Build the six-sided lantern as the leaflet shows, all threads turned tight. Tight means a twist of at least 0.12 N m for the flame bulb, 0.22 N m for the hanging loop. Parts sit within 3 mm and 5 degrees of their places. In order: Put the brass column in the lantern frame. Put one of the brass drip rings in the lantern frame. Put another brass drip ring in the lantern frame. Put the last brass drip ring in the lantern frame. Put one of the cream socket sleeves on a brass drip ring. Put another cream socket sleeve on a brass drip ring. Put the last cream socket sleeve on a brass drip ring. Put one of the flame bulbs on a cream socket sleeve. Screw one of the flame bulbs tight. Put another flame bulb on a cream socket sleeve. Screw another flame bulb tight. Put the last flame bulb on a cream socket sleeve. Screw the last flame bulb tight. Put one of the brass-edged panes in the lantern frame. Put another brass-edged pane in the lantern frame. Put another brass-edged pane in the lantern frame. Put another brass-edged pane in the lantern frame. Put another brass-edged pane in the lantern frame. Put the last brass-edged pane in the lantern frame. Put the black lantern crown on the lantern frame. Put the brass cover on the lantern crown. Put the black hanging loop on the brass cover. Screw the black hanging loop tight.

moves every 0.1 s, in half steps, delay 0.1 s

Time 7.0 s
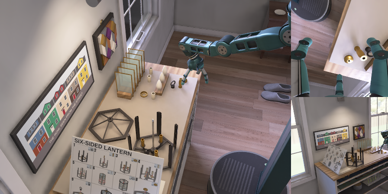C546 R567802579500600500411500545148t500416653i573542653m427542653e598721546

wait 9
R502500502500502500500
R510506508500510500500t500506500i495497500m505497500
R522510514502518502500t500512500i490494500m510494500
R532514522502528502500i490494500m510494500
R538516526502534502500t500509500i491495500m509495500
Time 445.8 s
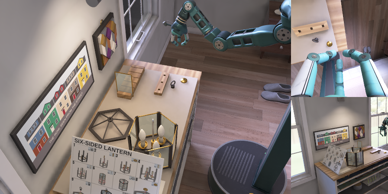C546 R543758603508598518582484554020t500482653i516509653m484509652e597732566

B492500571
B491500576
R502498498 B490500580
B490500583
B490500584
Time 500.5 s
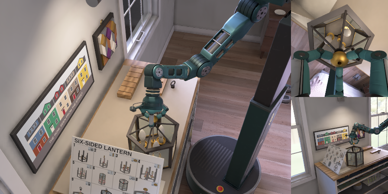C546 R503758457500600500512500599038t500473635i524514635m476514635e559720507

R500526500
R500520500
R500514500
R500508500
R500504500
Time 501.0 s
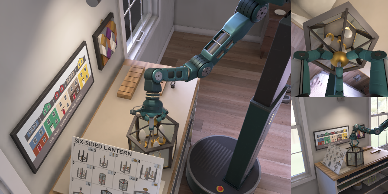C546 R502763457500600499512501599038t500473635i524514635m476514635e560721508

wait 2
Rt500503499i495497498m505497498
Rt500501499i498499499m502499499
Rt500499500i501500500m499500500
Rt500499500
Rt500498500i502501500m498501500
Rt500497500i502501500
Ri502501500m498501501
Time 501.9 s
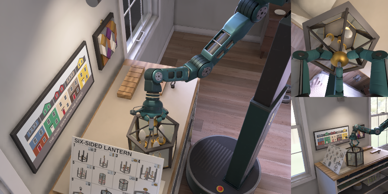C546 R503764457500600499512501599042t500471636i525515636m474515636e560721508

Rm499501500
Rt500499500
Rt500499500
R502496500t500499501i501501501
R500472500t500499501m499500501
R500448504
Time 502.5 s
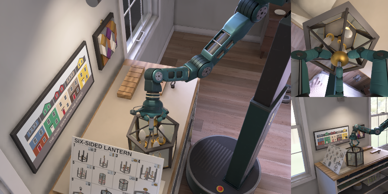C546 R502759457500600499512501599047t500468636i528516636m472516636e560721508

R498434526498504500500
R496436552496506500500
R496466580494508500500
R497500600494510498500
R503526606498510496500
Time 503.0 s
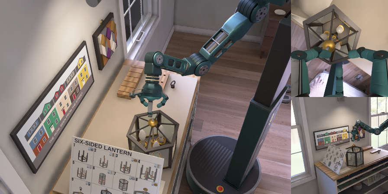C546 R502750473499600495518505598048t500468637i528516637m472516637e559725517

R507536602500510496500
R511542600502512494500
R513544598502512494500
R515546598502512496500
R517544598502512496500
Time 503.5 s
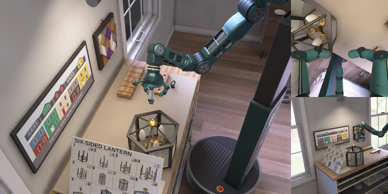C546 R506761500502600495528504596048t500468637i528516637m472516637e567736532

R521544596502514496500
R523546596502514496500
R525546594504514496500
R527544594504514496500
R527544594502516496500
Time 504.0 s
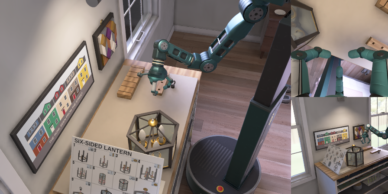C546 R513774526505600496541501591048t500468637i528516637m472516637e578743543

R529544594502516498500
R531544594502516500500
R531542594504518500500
R533542594504520502500
R535544594504518502500
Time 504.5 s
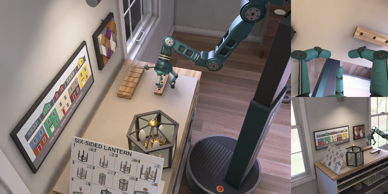C546 R522785552505600497555500583048t500468637i528516637m472516637e589748550

R537546592504518502500
R535546590504520504500
R537550586504520504500
R538552578504518504500
R532550562504514504500
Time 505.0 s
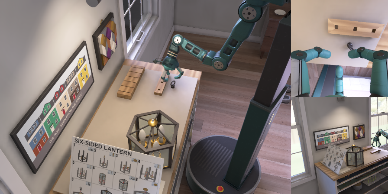C546 R533799575501600498569500572048t500468637i528516637m472516637e599750553

R524544544504510502500
R512538524
R504530508502502500500
R502518502
hold
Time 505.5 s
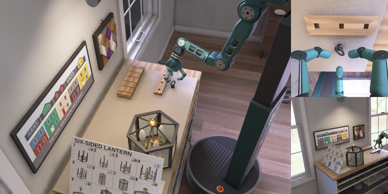C546 R536808582500600500573500569048t500468637i528516637m472516637e601750554

R500500500
hold
R500504500
R498530502
R498558502498500502500
R498560502
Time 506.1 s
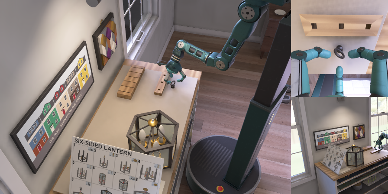C546 R536814582500600499573500569048t500468637i528516637m472516637e601750554

R500548500
R500534500
R500526500
R500518500
R500514500
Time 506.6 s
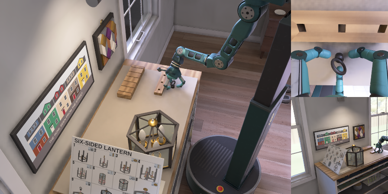C546 R536824582500600499573501569048t500468637i528516637m472516637e599750555

hold
R500502500
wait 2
Rt500504500i496498500m504498500
hold
Ri495497500m505497500
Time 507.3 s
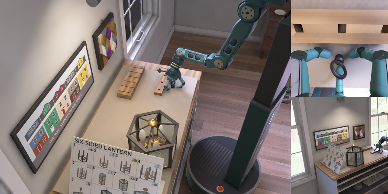C546 R536825582499600499573501569042t500471637i526515637m474515637e599750555

Rt500505500i495497500m505497500
Rt500505500i495497500m505497500
Ri495497500m505497500
Rt500503500i495497500m505497500
Rt500503500i495497500m505497500
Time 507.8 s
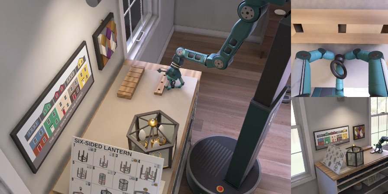C546 R536825582499600499573501569028t500477637i519511637m481511637e599750555

Rt500503500i495497500m505497500
Rt500504500i495497500m505497500
Rt500504500i495497500m501500500
Rt500500499i498499498m502499498
Rt500502498i495497496m505497496
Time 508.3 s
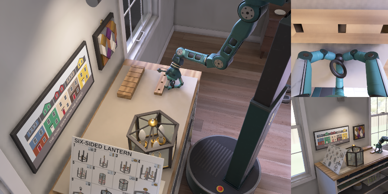C546 R536824582499600499573501569020t500479637i515508637m484509637e599750555

Rt500505496i492496494m509495494
R500486500t500504497i494497496m507496496
R500460500
R498434498
R494412494500496498500i494496495
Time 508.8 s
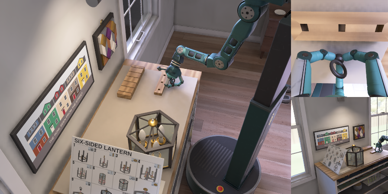C546 R536817582499600499573501569019t500480636i514508637m486508636e601750554

R480410480500486498500t500504498i493496495m507496496
R462424458500474498500t500505497i492495494m507496495
R450440438500466498500m508495495
R446452428498464496500
R446456424498464498500
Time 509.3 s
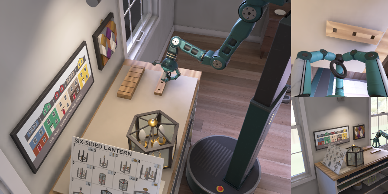C546 R526798570501600500554499584018t500480635i514508636m486508636e593748554

R448460420498462500500
R451462416498462500500
R453462412498464500500
R457462410496466500500
R461462408496466500500
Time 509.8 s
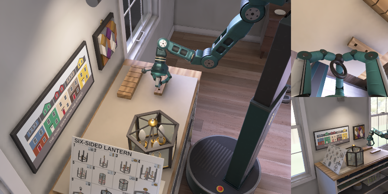C546 R512787547502600499523500597018t500480635i514508636m486508636e578743550

R463462408498464500500
R465462406500464500500
R469460406498466500500
R473458406498468500500
R477458406498468500500
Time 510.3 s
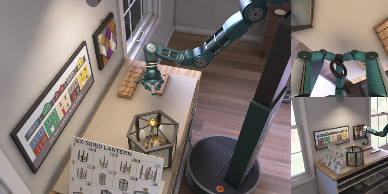C546 R502777521503600499490501600018t500480635i514508636m486508636e564734541

R479458404500468500500
R483456404500468500500
R487454406500468500500
R491452404498468500500
R495452404498470502500
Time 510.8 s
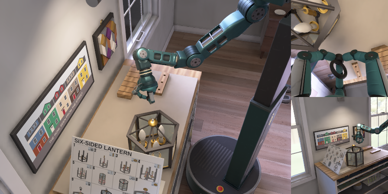C546 R497765495503600500461501592018t500480635i514508636m486508636e552720526

R501452406500470502500
R507450408500470502500
R513450408498470502500t500505498i491494493
R519452410498472502500
R520458420498474502500
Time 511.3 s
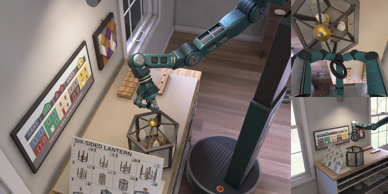C546 R499752470501600501437500578018t500480636i514508636m486508636e547705510

R518468434498478502500
R516480452498484500500
R514492466498490500500
R508498480500494500500
hold
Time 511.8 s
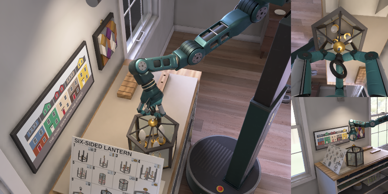C546 R503747458500600500427500568018t500480636i514508636m486508636e547696502

hold
hold
R500518502498500504500
R500534502
R500534502500498504500
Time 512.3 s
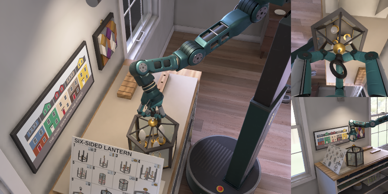C546 R503751458499600500427499568018t500480636i514508636m486508636e548699502

R498526500
R500520500500500500500
R500514500
R500510500
R500508500
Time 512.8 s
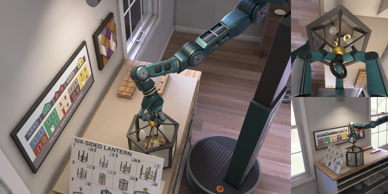C546 R502756458498600500426499568018t500480636i514508636m486508636e548699502

hold
hold
hold
R500502502
R500504502
R500504502
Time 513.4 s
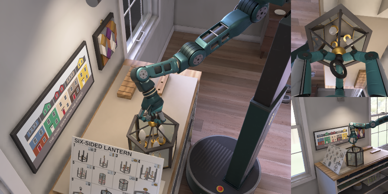C546 R502757458498600500426499568018t500480636i514508636m486508636e548699502

R500504500
hold
hold
R500500502500536500500
R502502502500572500500
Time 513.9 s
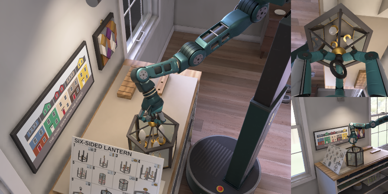C546 R502758458498600500433499575018t500480636i514508636m486508636e549703503

R502502502498590500500
R502502502498598500500
R504502502498602500500
R504502500498604500500
R504502500498604500500
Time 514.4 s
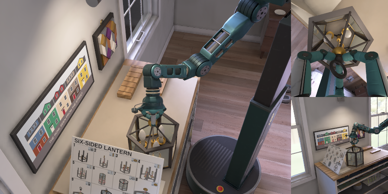C546 R503758458499600500517500598018t500480636i514508636m486508636e560721507

R504502500498602500500
R502502498498576502500
R502502498500534502500
hold
Ri492494493m507495495
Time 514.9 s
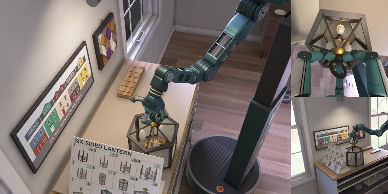C546 R503758458498600500565502576018t500480636i514508636m486508636e566726506

R500502500500500500500i492494494
R500500498t500502499i496497497m504498498
R500496498502498500500t500499500i500500501m500500501
R500492496504496502500i501500500m499501500
R500490498504494502500t500498500i501501500m498501500
R500488498506492504500t500498500i501501499m498501499
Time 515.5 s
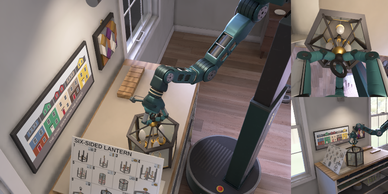C546 R503757457497600502564500577022t500479636i516509637m485509637e565725505

R500488498508490506500t500496500i502501499m497502500
R500492496510490506500t500491501i509505499m491505500
R496494498510488506500t500488504i514508503m487508503
R496494498510486506500t500487510i516509510m484509510
R498494498510486506500t500483515i513508514m484509515
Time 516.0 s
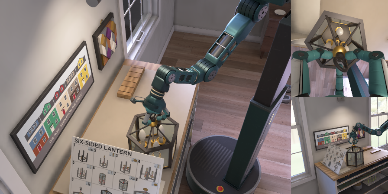C546 R502754457492599509556497583044t500468639i526515638m475515638e565723503

R500494494510488506500t500485512i510506511m487507512
R504494490510488506500t500491506i509505507m492505506
R506494488510486506500m496502502
R508494488510486506500
R508494490510488506500
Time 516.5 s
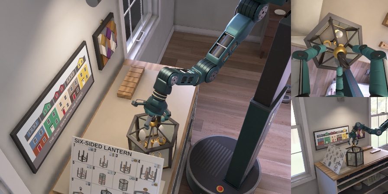C546 R503753455485597517545492589079t500452652i541524652m459524652e566722499

R508494492510488506500
R510496492510486506500
R514500494510486508500
R514504496510488506500
R514504496510488506500
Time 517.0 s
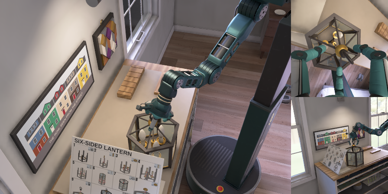C546 R505752453476594524535485593080t500452652i542524652m458524652e569722497

R514504496510488506500
R514506496510486506500
R516504502508490504500
R520502508504496502500
R524500506
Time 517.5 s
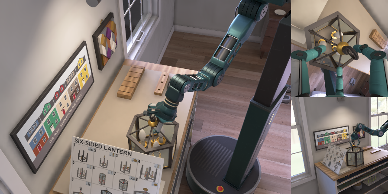C546 R509753453469591529526479594080t500452652i542524652m458524652e573725496

R528500500
R524500490
R520500480i498499500
R512500474i496498500
R502498470i494497500
